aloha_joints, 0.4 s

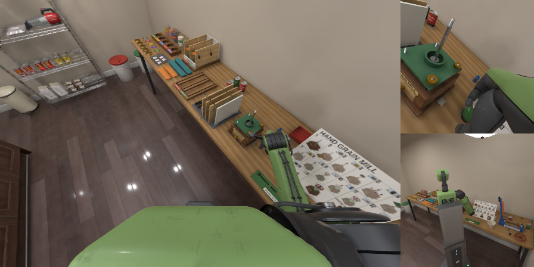R joints -3 26 113 -83 47, 451 -335 168, 1 0 -100, 78 -63 0, 21, tips 15 21 124, 15 72 125, 6 44 74, -10 40 66. Torso joints 922. Base. Head 0 58. Camera 119 0 803, 53 0 -85, 0 -100 0
[-0.049, 0.454, 1.981, -1.444, 0.818, 0.22, 0.015, 0.021, 0.124, 0.015, 0.072, 0.125, 0.006, 0.044, 0.074, -0.010, 0.040, 0.066, 0.922, 0.000, 0.000, 0.000, 0.000, 1.011]

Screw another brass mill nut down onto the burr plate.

[-0.070, 0.452, 2.011, -1.464, 0.822, 0.22, 0.015, 0.022, 0.124, 0.015, 0.072, 0.125, 0.006, 0.043, 0.074, -0.010, 0.040, 0.066, 0.922, 0.000, 0.000, 0.000, 0.000, 1.011]
